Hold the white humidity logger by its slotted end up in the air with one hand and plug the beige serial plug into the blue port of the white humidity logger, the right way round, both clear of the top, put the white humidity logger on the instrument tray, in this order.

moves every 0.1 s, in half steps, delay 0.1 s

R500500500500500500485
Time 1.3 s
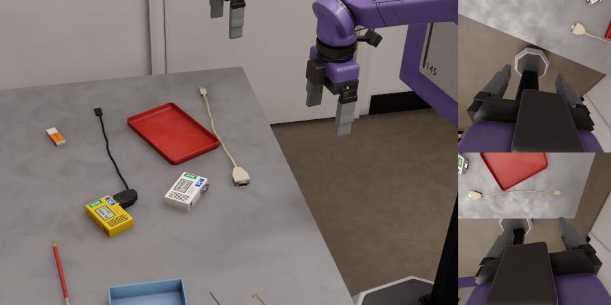C537 R500699625500600500460500592094e549675686 L547700538500600500460500592094e618619499

R497508486500496500500
R490520461500490500500
R482536429500484500500
R474548400500478500500
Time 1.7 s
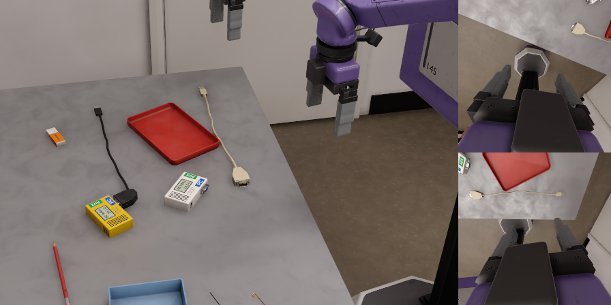C537 R499701620500600500456500590079e546675683 L547699538500600500460500592094e618619499

R469556382500474500500
R469560372500472500500
R469560370500472502500
R469558370498474502500
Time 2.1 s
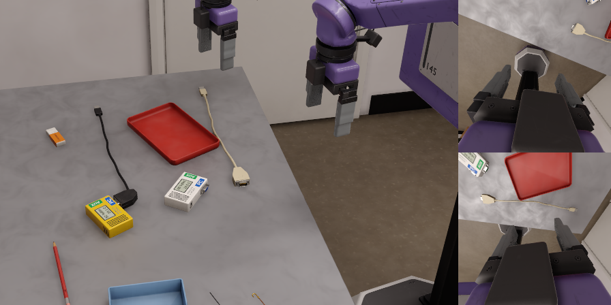C537 R494711600501600501443500582079e536678669 L547700538500600500460500592094e618619499

R467558372498474502500
R465556372498474502500
R467558372500474502500
R467560370500472502500
